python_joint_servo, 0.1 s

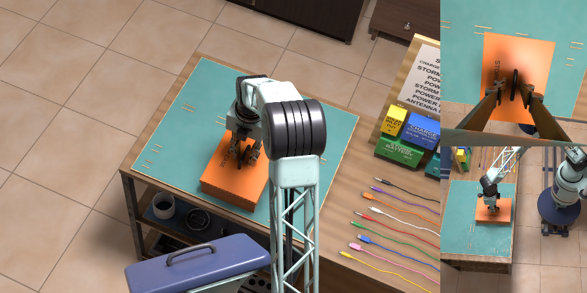R joints -18 32 106 0 43 32, 725 222 924, 0 0 -100, -24 -97 0, 40. Torso joints 20. Base. Camera -346 174 2612, 54 6 -84, 18 -98 4
arm.servo_j([-0.309, 0.551, 1.846, -0.002, 0.746, 0.557])
arm.gripper.move(0.040)
torso.move(0.020)
base.move(0.000, 0.000, 0.000)

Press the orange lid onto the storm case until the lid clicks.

arm.servo_j([-0.309, 0.534, 1.834, -0.002, 0.775, 0.557])
